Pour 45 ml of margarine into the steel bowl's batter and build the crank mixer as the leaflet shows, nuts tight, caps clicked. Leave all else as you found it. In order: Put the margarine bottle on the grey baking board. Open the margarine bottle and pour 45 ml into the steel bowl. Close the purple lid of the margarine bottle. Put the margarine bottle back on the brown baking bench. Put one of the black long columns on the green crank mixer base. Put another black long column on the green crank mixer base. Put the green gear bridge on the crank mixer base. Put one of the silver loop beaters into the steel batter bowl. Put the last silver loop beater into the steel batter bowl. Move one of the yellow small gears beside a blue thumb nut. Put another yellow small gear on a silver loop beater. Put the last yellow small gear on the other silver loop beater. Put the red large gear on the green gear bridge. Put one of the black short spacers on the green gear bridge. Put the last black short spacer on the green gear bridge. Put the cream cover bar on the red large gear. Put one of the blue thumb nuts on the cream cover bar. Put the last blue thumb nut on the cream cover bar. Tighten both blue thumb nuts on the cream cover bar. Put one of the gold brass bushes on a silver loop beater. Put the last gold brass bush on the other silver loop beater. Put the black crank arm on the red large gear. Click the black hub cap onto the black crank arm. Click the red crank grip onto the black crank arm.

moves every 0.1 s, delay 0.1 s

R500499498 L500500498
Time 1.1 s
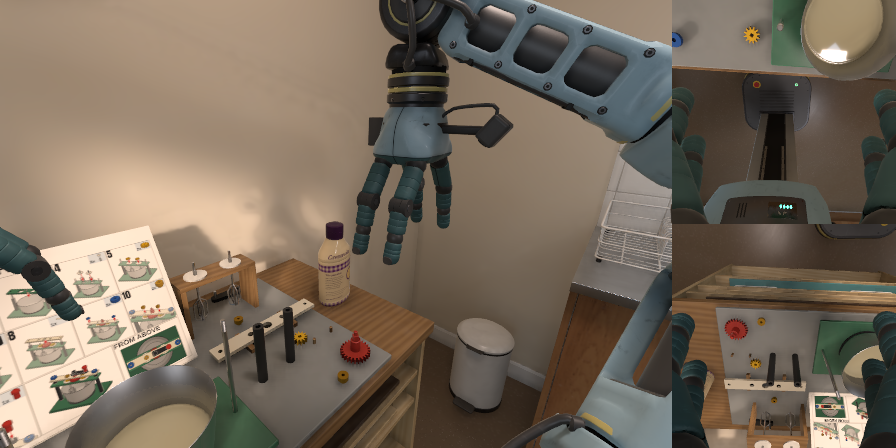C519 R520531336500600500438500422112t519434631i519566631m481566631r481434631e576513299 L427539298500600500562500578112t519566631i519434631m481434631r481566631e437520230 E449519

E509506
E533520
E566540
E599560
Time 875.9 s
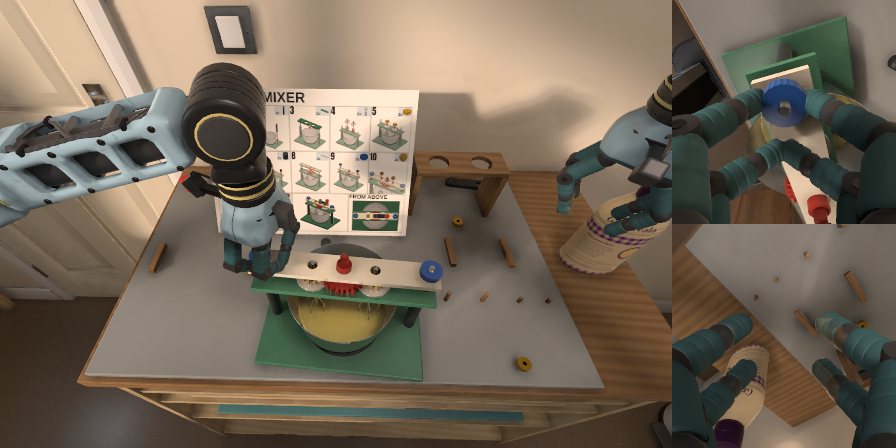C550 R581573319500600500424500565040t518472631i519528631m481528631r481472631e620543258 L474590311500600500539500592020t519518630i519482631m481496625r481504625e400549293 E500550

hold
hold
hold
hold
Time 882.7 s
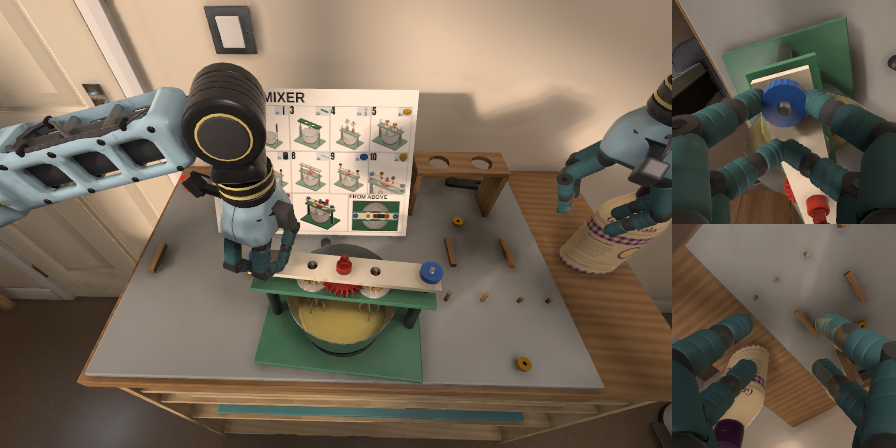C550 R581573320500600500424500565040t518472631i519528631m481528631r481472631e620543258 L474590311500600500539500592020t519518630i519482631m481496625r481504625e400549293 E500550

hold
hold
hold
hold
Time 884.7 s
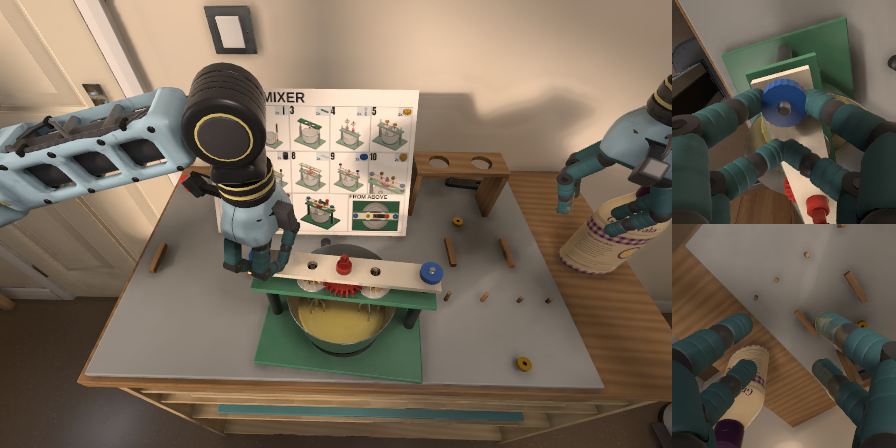C550 R581573320500600500424500565040t518472631i519528631m481528631r481472631e620543258 L474590311500600500539500592020t519518630i519482631m481496625r481504625e400549293 E500550

hold
hold
hold
hold
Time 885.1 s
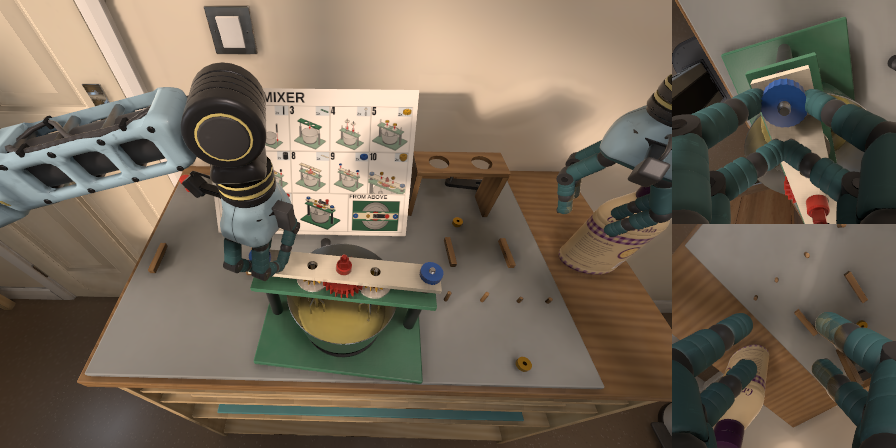C550 R581573320500600500424500565040t518472631i519528631m481528631r481472631e620543258 L474590311500600500539500592020t519518630i519482631m481496625r481504625e400549293 E500550

hold
hold
hold
hold
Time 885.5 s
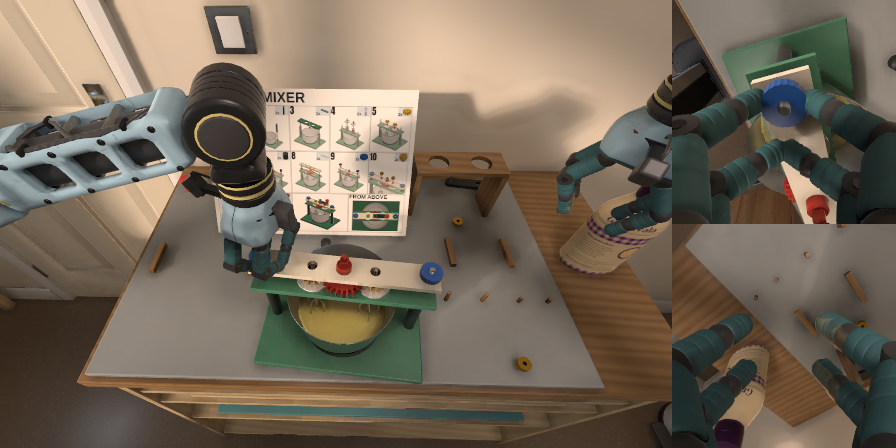C550 R581573320500600500424500565040t518472631i519528631m481528631r481472631e620543258 L474590311500600500539500592020t519518630i519482631m481496625r481504625e400549293 E500550

hold
hold
hold
hold
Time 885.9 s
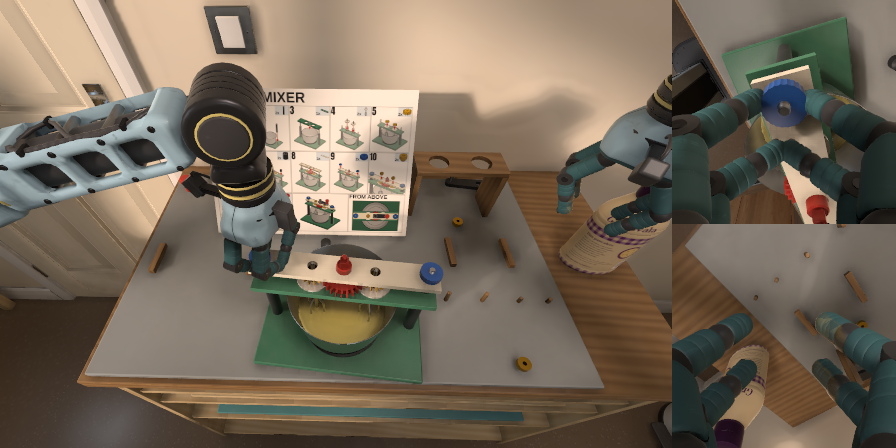C550 R581573320500600500424500565040t518472631i519528631m481528631r481472631e620543258 L474590311500600500539500592020t519518630i519482631m481496625r481504625e400549293 E500550

hold
hold
hold
hold
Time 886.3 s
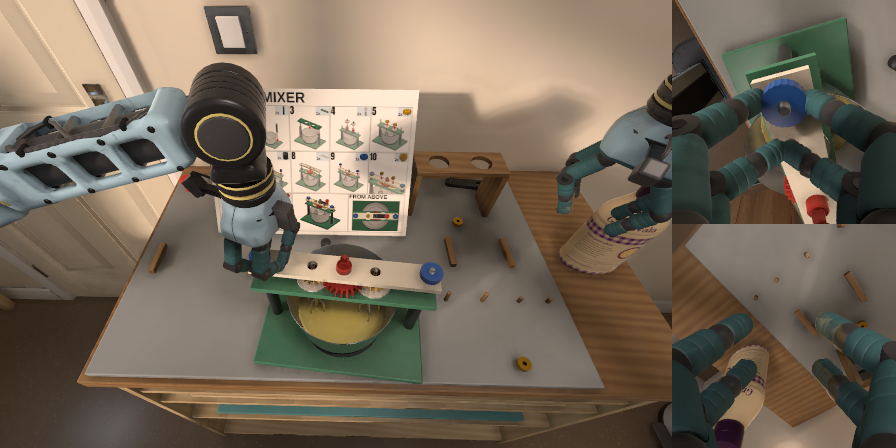C550 R581573320500600500424500565040t518472631i519528631m481528631r481472631e620543258 L474590311500600500539500592020t519518630i519482631m481496625r481504625e400549293 E500550

hold
hold
hold
hold
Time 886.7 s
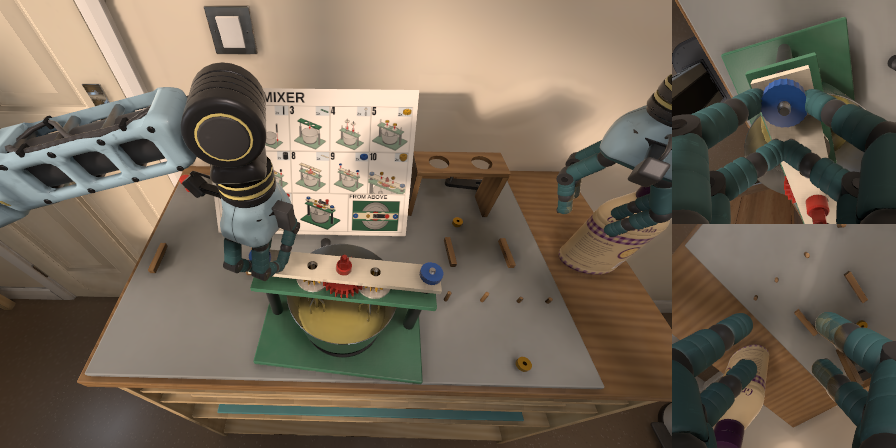C550 R581573320500600500424500565040t518472631i519528631m481528631r481472631e620543258 L474590311500600500539500592020t519518630i519482631m481496625r481504625e400549293 E500550

hold
hold
hold
hold
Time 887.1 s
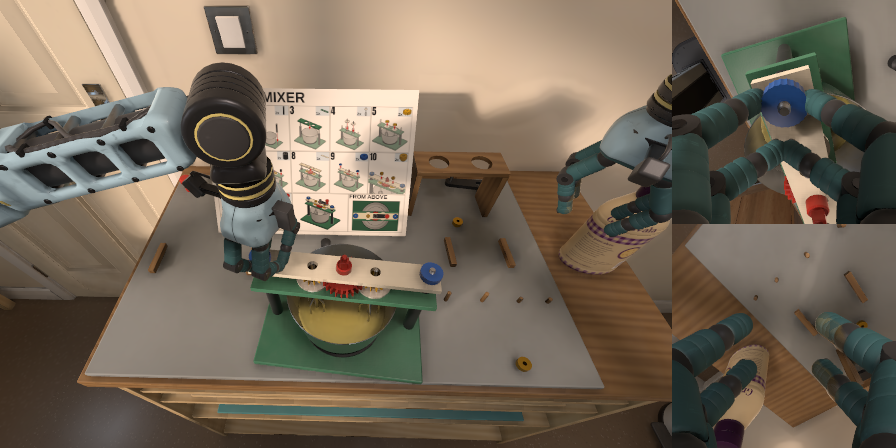C550 R581573320500600500424500565040t518472631i519528631m481528631r481472631e620543258 L474590311500600500539500592020t519518630i519482631m481496625r481504625e400549293 E500550

hold
hold
hold
hold
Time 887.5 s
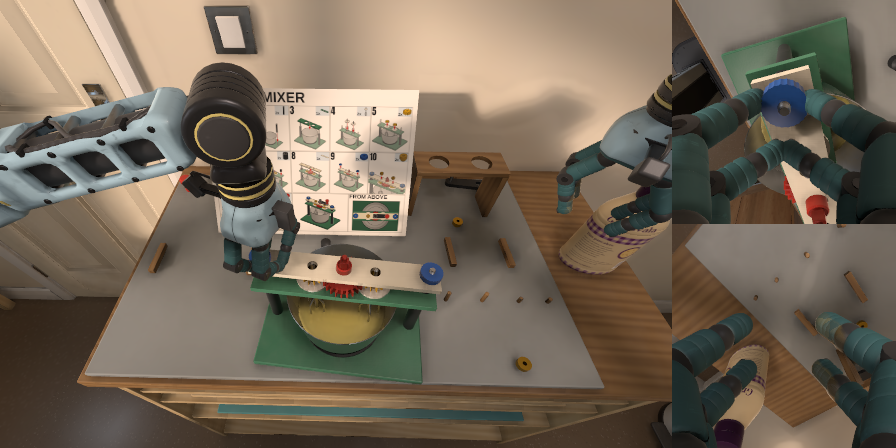C550 R581573320500600500424500565040t518472631i519528631m481528631r481472631e620543258 L474590311500600500539500592020t519518630i519482631m481496625r481504625e400549293 E500550

hold
L499498498500508500500
L498498497500516500500
L498498496501521500500
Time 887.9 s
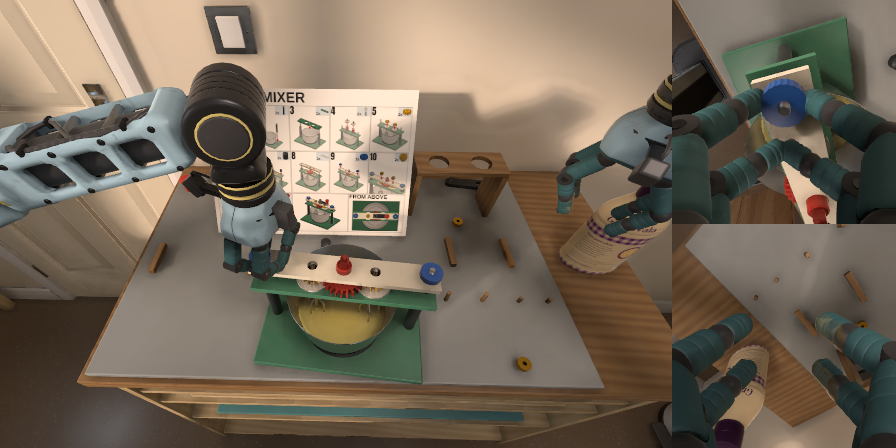C550 R581573319500600500424500565040t518472631i519528631m481528631r481472631e620543258 L473590311501600499546500589020t519518630i519482631m481496625r481504625e400549292 E500550

L497498496501523500500
L497498496500524500500
L497498496500523500500
L497498497500519500500
